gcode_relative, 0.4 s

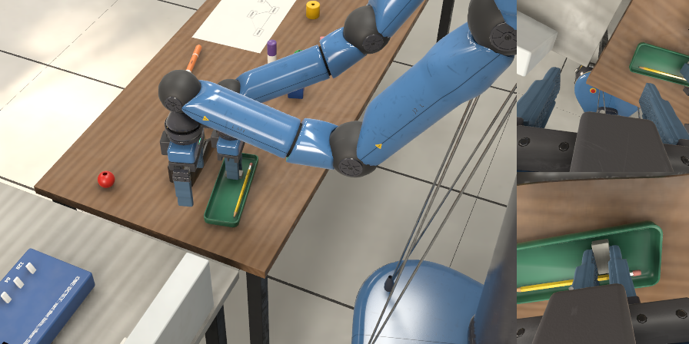R 551 -82 21, 0 0 -100, -8 -100 0, 17. L 588 160 231, 0 0 -100, 0 -100 0, 94. Base. Camera 286 1200 1337, 11 -69 -71, -99 -14 -2

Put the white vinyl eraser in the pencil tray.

T1 G91 G1 X0.1 Y0.0 Z0.0 A0.1 B0.4 C0.0 S28.1
